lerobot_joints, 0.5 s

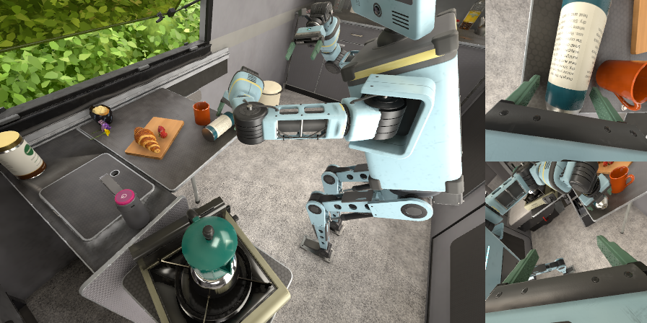R joints 94 30 -30 118 -79 89 7, 435 -58 272, -4 79 -61, 94 -17 -28, 110. L joints 112 34 -85 94 59 -94 -29, 608 215 33, 28 26 -92, 96 0 29, 94. Torso joints 306. Camera 113 854 600, 37 -59 -72, -82 -56 3
{"right_j1.pos": 94.4, "right_j2.pos": 29.9, "right_j3.pos": -29.9, "right_j4.pos": 118.1, "right_j5.pos": -79.4, "right_j6.pos": 89.2, "right_j7.pos": 6.9, "right_grip.pos": 100, "left_j1.pos": 112.2, "left_j2.pos": 33.7, "left_j3.pos": -85.1, "left_j4.pos": 93.8, "left_j5.pos": 58.6, "left_j6.pos": -93.7, "left_j7.pos": -28.9, "left_grip.pos": 85, "t1.pos": 305.7}

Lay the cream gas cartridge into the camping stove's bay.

{"right_j1.pos": 94.4, "right_j2.pos": 29.9, "right_j3.pos": -29.9, "right_j4.pos": 118.1, "right_j5.pos": -79.4, "right_j6.pos": 89.2, "right_j7.pos": 6.9, "right_grip.pos": 100, "left_j1.pos": 112.2, "left_j2.pos": 33.6, "left_j3.pos": -85.0, "left_j4.pos": 93.6, "left_j5.pos": 58.6, "left_j6.pos": -93.9, "left_j7.pos": -28.5, "left_grip.pos": 23, "t1.pos": 305.7}
